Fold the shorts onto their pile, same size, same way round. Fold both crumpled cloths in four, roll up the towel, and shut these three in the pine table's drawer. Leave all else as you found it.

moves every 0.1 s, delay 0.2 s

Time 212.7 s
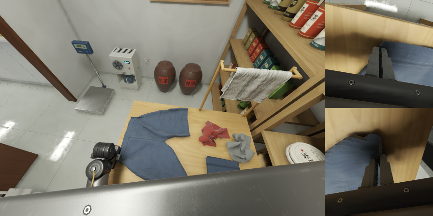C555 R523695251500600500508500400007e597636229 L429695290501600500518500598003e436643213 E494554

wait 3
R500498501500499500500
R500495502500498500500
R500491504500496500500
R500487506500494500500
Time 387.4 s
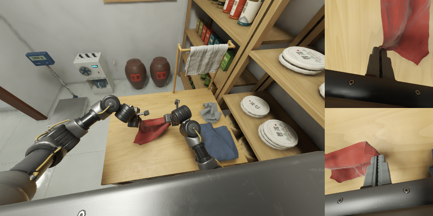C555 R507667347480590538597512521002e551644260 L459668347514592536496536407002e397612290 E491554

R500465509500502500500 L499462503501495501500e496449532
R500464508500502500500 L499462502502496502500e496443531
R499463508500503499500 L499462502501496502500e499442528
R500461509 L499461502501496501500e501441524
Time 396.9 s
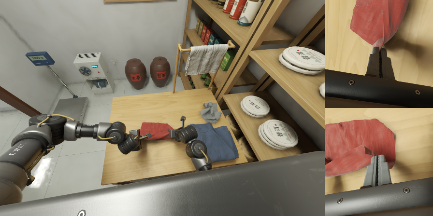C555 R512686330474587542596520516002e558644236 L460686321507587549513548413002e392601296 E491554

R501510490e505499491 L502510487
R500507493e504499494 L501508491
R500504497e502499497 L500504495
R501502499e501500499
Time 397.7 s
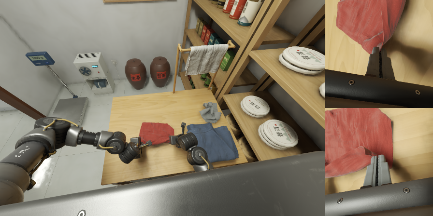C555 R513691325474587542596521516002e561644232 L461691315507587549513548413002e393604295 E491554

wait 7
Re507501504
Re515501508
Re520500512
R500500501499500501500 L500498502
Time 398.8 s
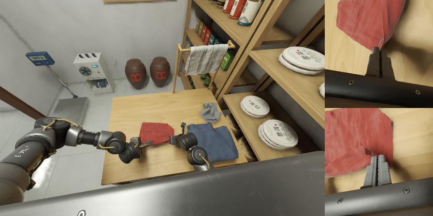C555 R513691325475587542597520516002e562644232 L461691315507587549513548413002e393604295 E491554

R499499501498500501500 L500496505498501501500
R499498502497501500500 L501493508496501501500
R499497503496501499500 L501490511494502501500
R500497506495502499500 L501488515493502501500
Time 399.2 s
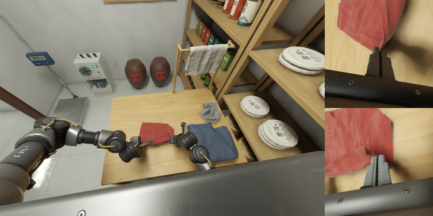C555 R512691325474587541596521516002e565644235 L461690316507587548512547413002e392604295 E491554

R501498508493502500500 L501487519492503502500
R502498509493502500500 L501488520491503502500
R500499508492502500500 L502490520490503502500
R500499508493502499500 L501492520490502502500
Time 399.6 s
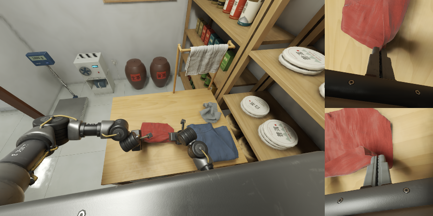C555 R513690328475590535597522512002e559645237 L461686322507592539509539408002e394602297 E491554

R500500508493502499500 L501495520491502502500
R501500510494502499500 L501497521492503502500
R501501510494502499500 L502500522493503502500
R501502511495501499500 L502503523495502501500e515490511
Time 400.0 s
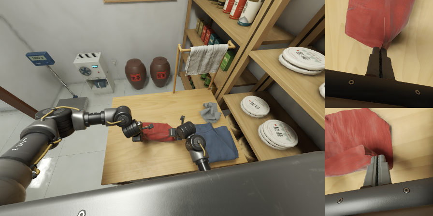C555 R513690331477593527597522508002e549644242 L462683330506596527505527404002e398597303 E491554

R500503511495501499500 L501506523495502501500e515492510
R500504513495501499500 L501507524496502501500
R501505513495501499500 L501508524495502501500
R501506513496501500500 L502510523496501501500
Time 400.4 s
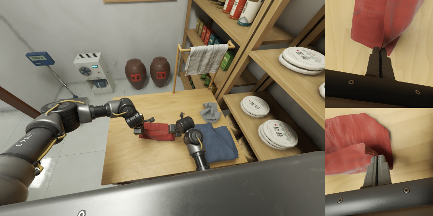C555 R513691336478596520598521505002e544644250 L462685340505598519501519402002e405593307 E491554

R501507512496501500500 L501511522496501501500
R500507511496501499500 L502511520496502501500
R501507511496500499500 L501511519496502501500
R501509511497501499500 L501513518497501501500
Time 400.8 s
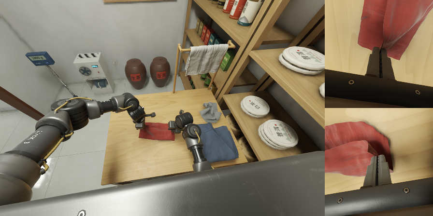C555 R513693340479596516598521503002e542643255 L463688347504599514499514401002e411593309 E491554

R501511511 L500516516498501501500
R501512511499501499500 L501519514498501501500
R501513510498500499500 L501520513498501501500
R501513509 L501520512498500501500
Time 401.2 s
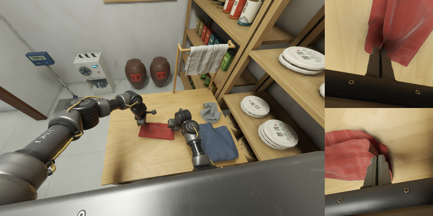C555 R513697344480597512598520501002e542642261 L463694354503599510497510401002e421594310 E491554

R501512507499501499500 L500518510
R501509505 L500514507499500500500
R500506503499501500500 L500509504
R500503501 L500504503
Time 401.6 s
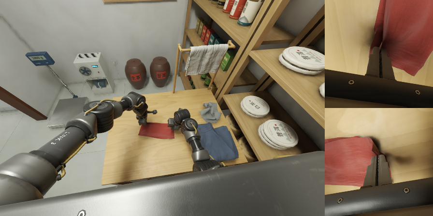C555 R514702347481598510598519500002e543641266 L463701358503600507497507400002e435597309 E491554

hold
hold
hold
R500501500500500500510 L500500500501501500506
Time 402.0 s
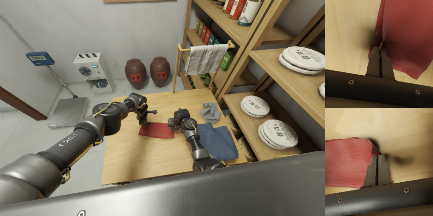C555 R514703348481598510598519500002e543641268 L463703359503600507496507400002e443598308 E491554

R500501500500500500519 L500501501502501500518
R501502500 L499501502504500500500
R503502500500500500509 L499501504506500500519
R512501500 L501501514511500498500
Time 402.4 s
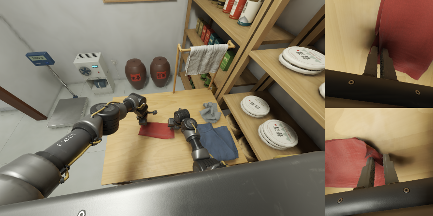C555 R514703348481598510598519500021e543641268 L463703359503600508496508400015e441598308 E491554

R520499499501500500504 L502499524514500497505
R520492500503500499500 L504494521512497495500
R513484501505500498503 L506486511507494494505
R506471502506500498500 L507477502503492494500
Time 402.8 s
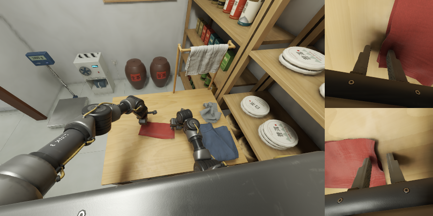C555 R519703348481598510598519500030e544641267 L464703365505597522496522403031e433599308 E491554

R504462501506501498503 L507470498501492494504
R504458501506501498500 L507468497501491494500
R506461502506501498500 L508469497500490494500
R510466504506500498500 L511473495497487495500
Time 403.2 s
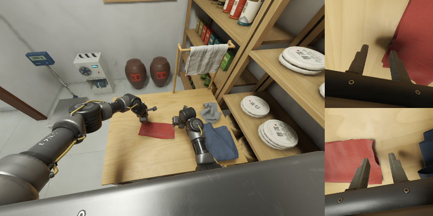C555 R522692349484597518599516501036e545642263 L466694366510596527508526404040e423597309 E491554

R515471505506500498503 L513476493495485495500e499491505
R520474506506501497500 L515479489494483496500
R524475507505501497500 L516479487494483496503
R526476509505501497500 L518480485494483496500
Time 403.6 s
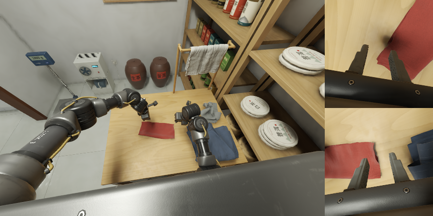C555 R526679350487596526599514502039e546643262 L471684364512596526526522406040e418594310 E491554

R528476510506501498503 L518481484494483495500
R528477510506501497500e499499504 L519482483494482495500
R529477510506501497500e499499506 L520483483494482496500
R528477511506501497500e500498508 L521483485494483496500
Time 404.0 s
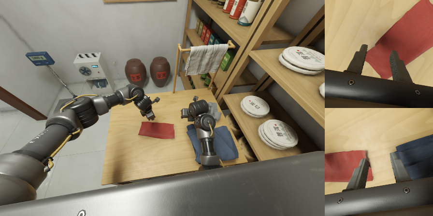C555 R536670353490594533599510501042e548643262 L477677358512597521548513413043e419593311 E491554

R528477511506501497500e502499508 L520485486494483496503
R525476510506500497500e502498508 L520485487494482496500e513495503
R522476509505500497503 L519487487494482497500e515491506
R519475509505501497500 L518487489495482498500e516487507
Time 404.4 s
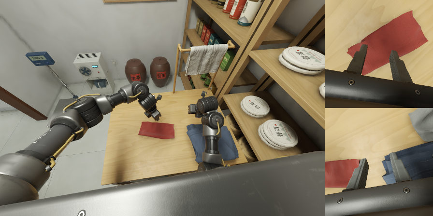C555 R546661357494591540600506501042e547642265 L485670353513598517567504426045e423593311 E491554

R518476509505501497500 L518488489495482499500e518486507
R518476509505501498500 L517488490495481500500e519486506
R518476508505501498500 L518489490495481500500e520485506
R517475509505501498500 L518490491495481500500e520485505
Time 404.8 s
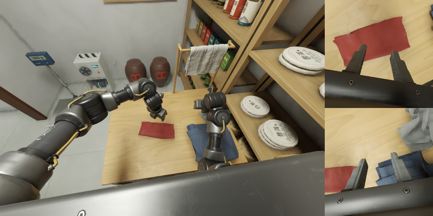C555 R554651361498588547600502500045e548641269 L492665348512598513585497447046e431588314 E491554

R516476509505501497500 L518490492495482500500e520485504
R515476509505500497500 L518491492495482500500e519485503
R514477508505501497500 L517492492496482500500e520485503
R512479508504501498500 L516493493496484500500e517486502
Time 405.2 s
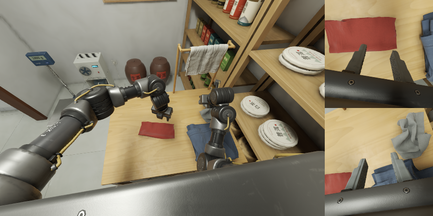C555 R561642365501585553600499499045e548640274 L499661345509599509595494469046e439582316 E491554

R510482507504501499500 L514494494497486499500e514488502
R507487505503500499500 L510496496497490499500e511490502
R504491503 L506498497498493500500e508492501
R502495502 Le506494501
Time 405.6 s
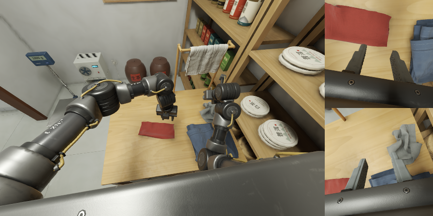C555 R565635367503582557600498499045e549639278 L505659343508599507599492488046e444578316 E491554

L502499499
hold
hold
hold
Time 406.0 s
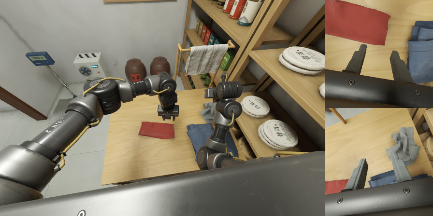C555 R565634368503582557600497499045e549638279 L506659342508600506599493491046e446576317 E491554

hold
L499501500
R500504499e501505499 L500505500e499506500
R500512499e501513499 L500512500e499514500
R500522500e501521499 L500521500e500522500
R500528501e501525497 L500528500e500527499
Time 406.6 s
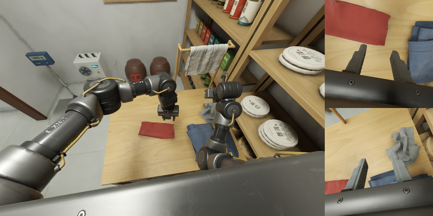C555 R565634368503582557600497499045e549638279 L506659342508599506599493491046e446576317 E491554

R500529501e501525497 L500529500e500527499
R500526500e501524498 L500527500e500525499
R500523499e500523499 L500523500e500523500
R499522499e500523500 L500522499e499523500
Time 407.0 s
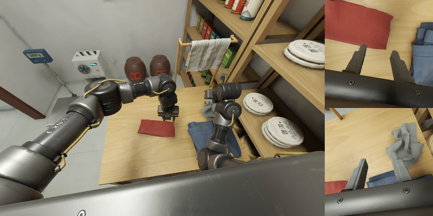C555 R565635368503582557600497499045e550638278 L506661342508600506599493491046e446576316 E491554

R499520500e499523502 L500519499e499521501
R499513500e498519505 L500513500e498516502
Re498509504
R500500500
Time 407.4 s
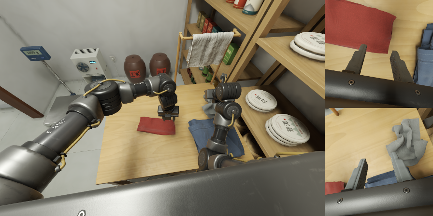C555 R565635368503582557600497499045e550638278 L506660342508599506599493491046e446576316 E491554

hold
hold
hold
L499501500
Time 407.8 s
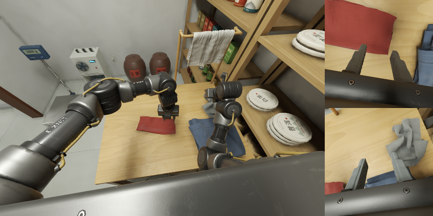C555 R565634368503582558600497499045e549639280 L506659342508600506599493491046e446576317 E491554

R501500500 L498501500500499500500 B500500498
R503500498500501500500 L496500500 B500500494
R506500497 L496499500500499500500 B500500490
R509500495500502500500 L495500500500499500500 B500500486
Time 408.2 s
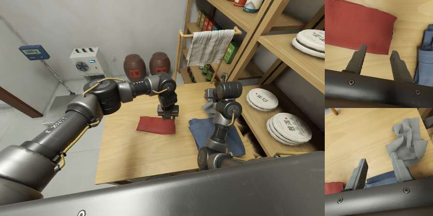C555 R565634368503582557600497499045e549639279 L505659342508600506599493492046e446576316 E491554

R510500495500502500500 L494500500500498500500 B500500483
R510500495 L490500500500497500500 B500500480
R508500496500501500500 L487500500500497500500 B500500478
R506500496500502500500 L484500500500497500500 B500500477
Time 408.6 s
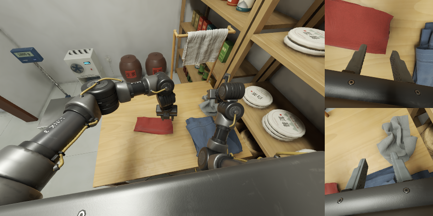C555 R568634366505582557600497496045e549639279 L503659342508599506600493494046e443577316 E491554

R504500497 L482500500500496500500 B500500477
L481500500500495500500 B500500478
R500500501 L481500500500495500500 B500500480
R497499502 L481500500500496500500 B500500482
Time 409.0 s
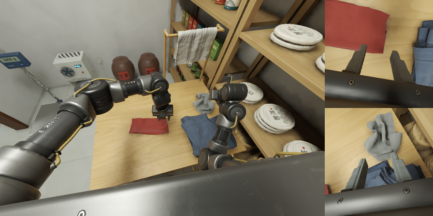C555 R571634365506582557600497494045e550639278 L496659342508599507600493499046e436578317 E491554

R495499502500499500500 L482500499500496500500 B500500485
R494500502 L484501499500496500500 B500500488
R493500503500498500500 L486501499500497500500 B500500492
R491500504500498500500 L488500499500498500500
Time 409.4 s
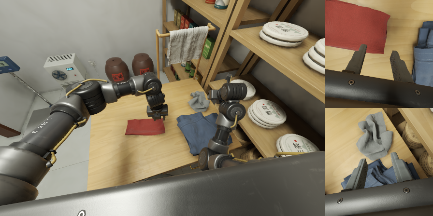C555 R570634366505582557600497495045e550639278 L490659342507599507600492504046e430578317 E491554

R490500505500498500500 L490500499500498500500
R491500504500498500500 L492500499500498500500
R494500503 L495500499
R497500501
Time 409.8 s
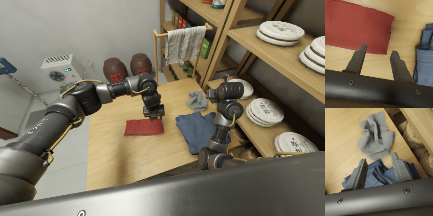C555 R567634367504582557600497497045e550639279 L486659342507599508599492508046e426579317 E491554

R498500501 L499500500
L499500500
hold
hold
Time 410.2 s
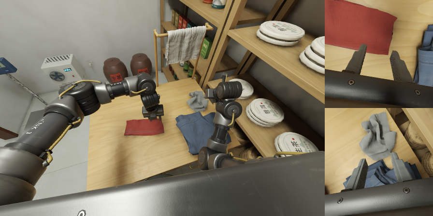C555 R565634368503582557600497498045e550639279 L485659342507599508599493508046e425579317 E491554

L501503501
L503507502499499501500e507497501
L505514503498499502500e514495502
L506519505497499502497e520495502
L506525506497498503500e524503499
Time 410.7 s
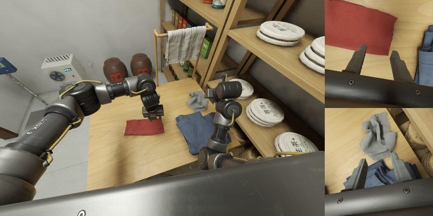C555 R565634368503582557600497498045e550639279 L485661342506600507599493509046e428579317 E491554

L505529506497497503496e528509497
L505532503497498503500
L503533502497498503500
L502529501498499502500
